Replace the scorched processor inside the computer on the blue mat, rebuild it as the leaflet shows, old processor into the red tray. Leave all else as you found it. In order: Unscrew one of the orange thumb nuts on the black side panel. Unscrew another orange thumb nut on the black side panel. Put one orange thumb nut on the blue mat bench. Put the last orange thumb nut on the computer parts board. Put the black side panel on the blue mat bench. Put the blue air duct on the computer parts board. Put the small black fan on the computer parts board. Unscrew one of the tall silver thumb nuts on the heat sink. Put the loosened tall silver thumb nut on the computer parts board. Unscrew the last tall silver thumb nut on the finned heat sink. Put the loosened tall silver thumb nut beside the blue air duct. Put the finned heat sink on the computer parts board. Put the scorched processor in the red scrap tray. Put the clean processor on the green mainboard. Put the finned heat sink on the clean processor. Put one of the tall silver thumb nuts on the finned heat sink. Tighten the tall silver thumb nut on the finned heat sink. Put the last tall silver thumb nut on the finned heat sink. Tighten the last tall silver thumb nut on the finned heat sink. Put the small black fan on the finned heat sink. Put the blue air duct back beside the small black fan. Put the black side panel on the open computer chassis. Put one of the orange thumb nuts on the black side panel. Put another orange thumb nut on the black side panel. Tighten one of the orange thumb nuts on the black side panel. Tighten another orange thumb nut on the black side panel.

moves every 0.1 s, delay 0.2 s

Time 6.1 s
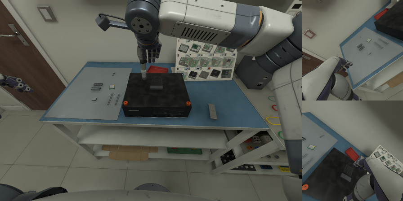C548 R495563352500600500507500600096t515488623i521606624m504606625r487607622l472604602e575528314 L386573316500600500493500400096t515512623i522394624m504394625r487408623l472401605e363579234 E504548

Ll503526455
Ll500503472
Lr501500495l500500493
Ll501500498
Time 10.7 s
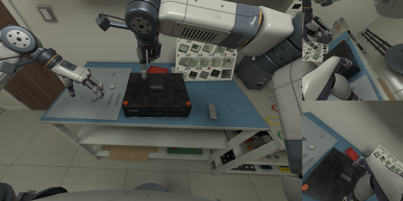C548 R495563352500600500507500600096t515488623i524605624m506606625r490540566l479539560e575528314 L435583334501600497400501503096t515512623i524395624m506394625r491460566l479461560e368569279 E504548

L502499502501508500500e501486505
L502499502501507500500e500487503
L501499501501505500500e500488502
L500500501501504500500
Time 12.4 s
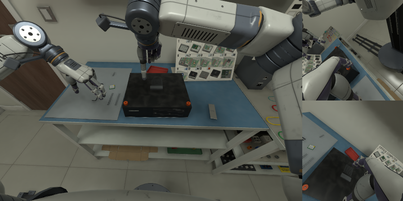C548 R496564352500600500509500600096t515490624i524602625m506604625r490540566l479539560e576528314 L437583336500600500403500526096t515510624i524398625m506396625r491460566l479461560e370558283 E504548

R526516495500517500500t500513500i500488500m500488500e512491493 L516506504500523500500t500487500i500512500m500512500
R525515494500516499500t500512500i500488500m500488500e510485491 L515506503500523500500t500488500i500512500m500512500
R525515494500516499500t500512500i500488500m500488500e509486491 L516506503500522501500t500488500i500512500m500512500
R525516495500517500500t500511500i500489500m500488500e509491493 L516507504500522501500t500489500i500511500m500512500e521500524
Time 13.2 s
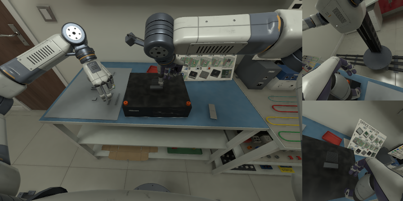C548 R516576348500600500552500585036t515520624i524571626m506573625r490540566l479539560e584523310 L450588339500600500436500577037t515480624i524429626m506427625r491460566l479461560e384561304 E504548

R525515495500517499500t500507499i499495499m500494499r500500499l500500498e506494495 L516506503500522500500t500493499i499505499m500506499r499500499l500500499e520481517
R525516495500517499500t500502500i500499500m500499500r500501500l500500499e505495495 L516506503500522500500t500499500i500501500m500501500r499500500e521480516
R525516495499517500500t500501500i500501500r500501500e505493494 L516506504500522500500t500499500i500499500e522479515
R525516495500516500500r500500501l500500501e507496495 L516506504500523500500r500500501e524479515
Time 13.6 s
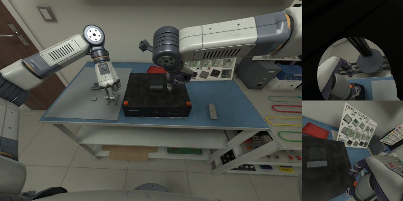C548 R526582346500600500570500571030t515524624i524568625m506569625r490540566l479539560e587520307 L456590340500600500463500593030t515476624i524432625m506431625r490460566l479461560e393557312 E504548

R525515494500517500500i500501500e509502497 L516506503500523500500i500499500e525479514
R525516494500516500500 L516506503500522500500e524479511
R526517495499517500500 L516507504500522500500e527478511
R524517496500515499500 L515508504500521500500e526479509
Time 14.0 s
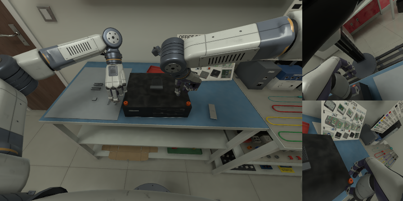C548 R536589344500600501584500554029t515525624i524569625m507568625r490540566l479539560e590519305 L462593342500600500493500600029t515475624i524431625m506432625r490460566l479461559e402549317 E504548

R517517497500511499500 L511511503501517500500e521486507
R509515498500506500500 L506512501501510500500e512494504
R503510499 L502509500e505499502
R500504500500501500500 L501504500500501500500e503498501
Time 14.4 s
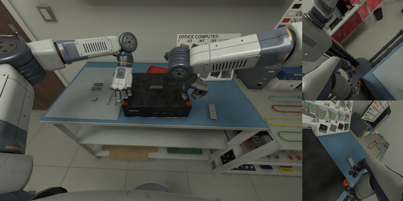C548 R545595342500600500593500536029t515525624i524569625m507568625r490540567l479539560e593522305 L468596343500600500521500598029t515475624i524431625m506432625r490460566l479461559e412541321 E504548

Le500500500
hold
hold
hold
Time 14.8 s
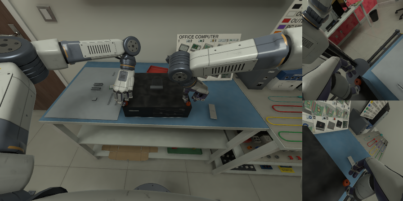C548 R546598342500600500594500533029t515525624i524569625m507568625r490540567l479539560e594523305 L469599343500600500525500597029t515475624i524431625m506432625r490460566l479461559e414541322 E504548

R499509500 L501509499
R499518499 L502516499500501500500
R499519499 L502517499
R500511500t500505500i500495500m500495500 L501511500t500495500i500505500m500505500
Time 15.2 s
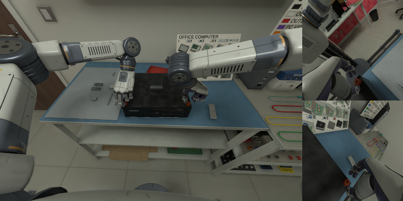C548 R545600342500600500594500533029t515525624i524569625m507568625r490540567l479539560e594524306 L469601343500600500525500597029t515475624i524431625m506432625r490460566l479461559e414542322 E504548

R500504500
Rt500505500i500495500m500495500 Lt500495500i500505500m500505500
Rt500504500i500495500m500494500 L500500500t500496500i500505500m500505500
Rt500504500i500495500m500495500 Lt500496500i500505500m500505500
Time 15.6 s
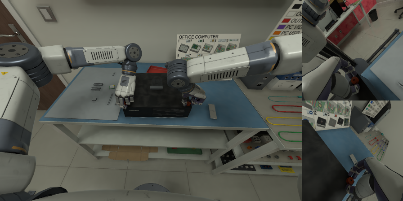C548 R545604342500600500594500533021t515529624i524565625m507564625r490540567l479539560e593527307 L469605343500600500526500597021t515471624i524435625m506436625r490460566l479461559e414544322 E504548

Rt500504500i500495500m500494500 Lt500501500i500505500m500505500
Rt500501500i500499500m500499500 Lt500499500i500501500m500501500
Rt501506498i499497499m500497498r500500499l500500499 Lt501493498i499503499m500502499r500500499
Rt501511496i499495498m499495497r500500497l501500497 Lt501488497i499505498m500504498r500500497l501500497
Rt501514495i499493497m499493496 Lt501490497
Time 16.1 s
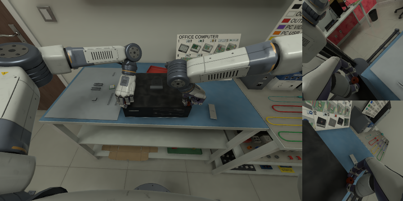C548 R545604342500600500594500533014t515531625i524561626m507560626r490540567l479539560e593527307 L469605343500600500526500597015t515470625i524440626m506441626r490460566l479461559e414544322 E504548

Rr500500497 Lt501490497i499506498m500505498r500500497
Rt501514496i499493498r500500497l501500497 Lr500500497l501499497
Rm500494498r500500497 Lt501490497
Rr500500497 Lt501489497r500500497
Rr500500497l500500498 Li499506498r500499497l500500498
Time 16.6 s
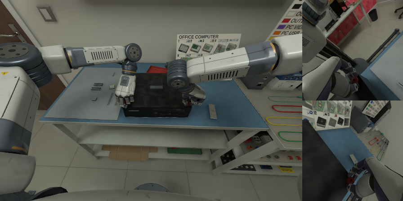C548 R545604342500600500594500533011t515533624i524560625m506558625r490540563l479539556e593527307 L469605343500600500525500597012t515468624i524440625m506442625r490460562l479461556e414544322 E504548

Ll500500498
Rr500501497l500501498 Lt501488497r500499497l500500498
Lm500505498l500499498
R500500500499486500500 L500500500500486500500r500499498e493499497
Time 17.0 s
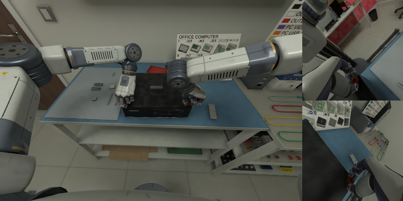C548 R545604342500600500594500533011t515533624i524560625m506558625r491540559l479539553e593527307 L469605343500600500526500597012t515468624i524441625m506442625r490460559l479460553e414544322 E504548

R500500500499462500500t502513496r499501499l500501499 L500500500500463500500i499507498m500506497
R500500500500443501500e539496474 L500500499500443499500t502487496r499499499l500499499e464501483
R500500499500435501500 L500500499500435499500t502486496r499498499
R500499499500434501500r500501499l500501499e553506459 L500499499499433499500t503486496e452499469
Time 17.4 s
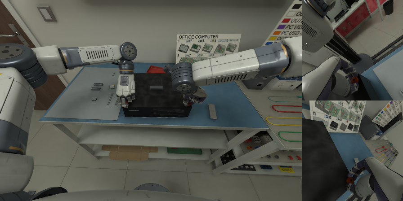C548 R545604342500600499579500561011t516533624i524559625m506558625r490541557l479540552e597526305 L469605343500600500495500600011t514468624i524441625m506442625r490459557l479459551e411544321 E504548

R500500499500436500500 L500499500499435499500
R500500499500440500500e543513458 L500499499499439499500e456494466
R500499499500448501500e529506466 L500499499500448500500
R499500499500454501500 L500499499500454500500
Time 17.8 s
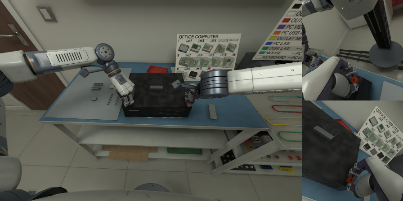C548 R545604342501600499504501600010t516533624i524560625m506558625r490542556l478542551e616528290 L469604343500600500419500559011t515468624i524441625m506442625r490457556l478458550e393544311 E504548

R499500499500458501500e512500483 L500499499500458499500
R500500499500460501500 L500499498500460499500
R499499499500463501500e508513495 L500499498501463499500e489481481
R499499499500464501500t500512496i498492497r500501499e509529500 L500499498501464500500
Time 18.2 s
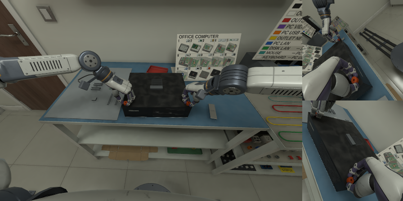C548 R545604342501600500445501583010t516534624i524560625m506559625r490542556l478542551e625530280 L469604343500600499400500501011t514468624i524441625m506442625r490457556l478458550e382541299 E504548

R500500499500465501500 L501499498500466500500e501471489
R500499499499466500500e501526508 L501499498500467500500e503477493
R499499499500467500500 L500500498500468500500e502490497
R500500499500467500500 L501500498500467501500e498506501
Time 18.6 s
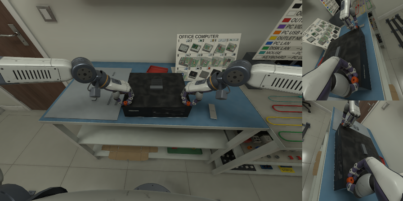C548 R545604342500600500412500548010t515534624i524559625m506559625r490543556l478542551e628538279 L469604342500600499411500455011t514468624i524441625m506442625r490457556l478458550e379533293 E504548

R500499499500464500500 L501500498500464501500e498518507
R500499499500459500500 L501500498500459500500t504486496e503526514
R500499499500455500500 L501499499501455500500e510521521
R500500499500448500500 L501499499500448501500
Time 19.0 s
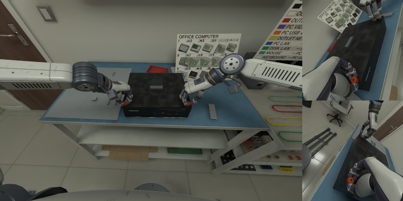C548 R546604342501600500400501503011t515533624i524559625m506559625r490543556l478542551e626544285 L469604342500600499441499420011t514467624i524441625m506441625r490457556l478458550e380533293 E504548

R500500499500442500500e464505538 L501500499500442501500
R500500499499437500500 L502500499500437501500e552487543
R501499499499435500500 L502499500500435501500
R501499499500434499500e456499532 L502499500500434502500e561491537
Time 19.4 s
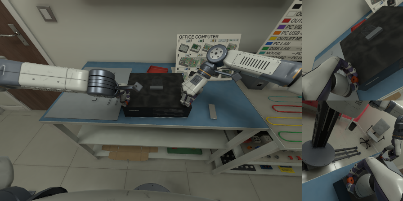C548 R545604342500600500423500437011t515533624i524559625m506558625r490543556l478542551e616548297 L469604342501600499508498400011t515467624i524440626m506441625r490457556l478458550e387537304 E504548

R500499500500434499500i499494498m500495498e457486525 L501500500500434502500t503488496e561479526
R500498500500450499500t500507498i499497499m500498499e466478516 L501498499500449502500t501494498i499503499m500503499e546475514
R501498500500473499500t499500500i500501500m500501500 L501497500500473501500t500501500i500499500m500499500
R501498499501508499500t499498500i500502500m500503500 L501497500500508501500t500502500i500498500m500497500
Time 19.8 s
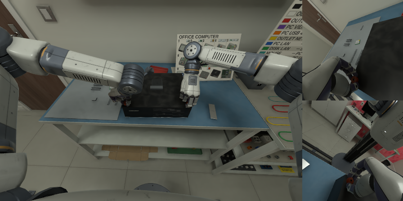C548 R545604342499600499500499400011t515532624i524559625m506558625r490543556l478542551e599547310 L469604342501600499582499443011t515467624i524441625m506441625r490457556l478458550e409532317 E504548

R501498499501539499500t500496500i500504500m500505500e521498489 L500498500500539500500t500504500i500496500m500496500e475495487
R501499499500559499500t500495500i500506500m500508500r500498502l500499502 L500498499501558500500t500506500i500493500m500494500r500501502l500501502
R501499500500565499500t500495500r500499503l500499503e541498473 L500499499501565500500t500505500i500495500m500494500r500501504l500501503e446502470
R500500500500566500500t500498500m500504500r500498507l501498506 L500500499501566500500t500502500m500496500r501503505l501502506
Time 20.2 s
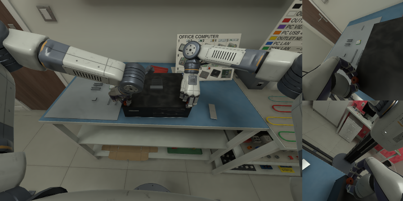C548 R545603342500600500480500402018t515529624i524562625m506562625r490543556l478542551e598543310 L469604343501600499569499428018t515470624i524437626m506437625r490457556l478458550e411528317 E504548

R500500500501565500500l500500504e544495462 L500500499500564499500i499500500m500499500r500501506l500500504e443513460
R500500500501561500500t500501500r500499503l500499502 L499500499500560499500l500500502
R500499500501554501500r500500502l500500502e532490464 L499499500501553499500r500500504l500500502e464507466
R500500500501548501500r500500502 L499500500501547499500r500500502
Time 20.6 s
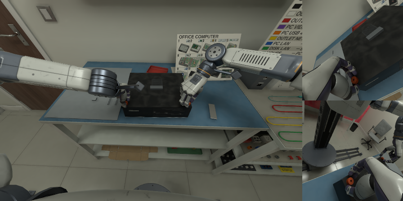C548 R545603342501600499412501452026t515526624i524566625m506567625r490540562l478540556e614543298 L470604342500600499490499401025t515473624i524433626m506433625r490460562l478460556e391531304 E504548

R501500500501543501500 L500500501500543499500r500500502
R501500500500540500500r500500502l500500502e513484476 L500500501500540499500l500500502e491503489
R500500500500538500500r500500502 L500499502500538498500r500500501e495509496
R499500500501537500500 L500499501501536499500e493522500
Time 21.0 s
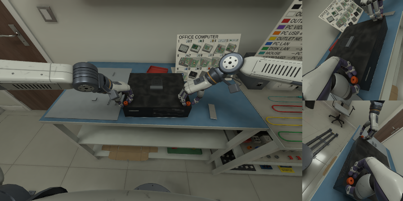C548 R545604342501600499401501514025t515527624i524566625m506567625r490540564l478540558e624539286 L469604342499600499432499426025t515473624i523434626m506433625r490459565l478460558e380533294 E504548

R499500500501534500500 L500500501501535499500l501501501e496532506
R499499500501532500500 L500501500500533500500e499533509
R500500500500531500500l501499500e493479497 L500500500500531499500e503530511
R500500499500531500500e499496499 L500500500500531500500
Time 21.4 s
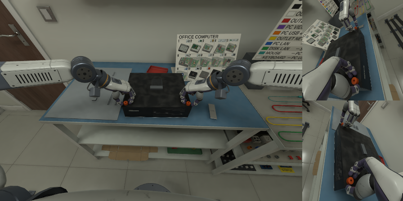C548 R545603342501600500419501559025t515527624i524566625m506567625r490540566l478540559e625529280 L470604343500600500406500466025t515473624i523434626m506433625r490460566l478461559e378540294 E504548

R500501499499534500500e504514504 L500500500500534500500
R501500501500539500500e502519510 L500501501500539500500
R501500502501544500500 L500500501500543500500
R500499502501549500500 L500501501500549500500
